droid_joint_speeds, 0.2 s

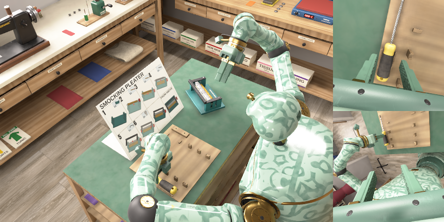R joints 131 62 -68 112 -77 107 -136, 372 -184 385, 10 63 -77, -14 -76 -64, 50. L joints 119 33 -110 108 128 -91 90, 477 130 71, 0 0 -100, -14 -99 0, 46. Torso joints 249. Base. Camera 107 659 1097, 37 -60 -71, -87 -49 -4

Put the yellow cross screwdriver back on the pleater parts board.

[0.00, 0.00, 0.00, 0.00, 0.00, 0.00, 0.00, 0.55, 0.43, 0.00, 0.10, -0.08, 0.59, -0.33, 0.00, 0.58, 0.000, 0.000, 0.000, 0.00]
